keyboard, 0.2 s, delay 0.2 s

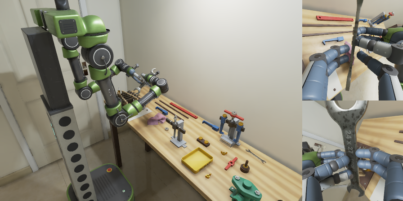R -43 568 1290, -25 44 86, 71 69 -15, 12, tips 0 -14 129, 12 14 130, -12 16 130. L -72 576 1280, 75 58 -32, 10 -57 -82, 14, tips 0 17 145, 12 -14 147, -12 -14 146. Base. Camera 1679, -1 50 87, 100 2 0

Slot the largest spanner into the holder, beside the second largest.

R> x12 L> x14 thumb 0 -3 1 index 0 4 0 middle 0 3 0
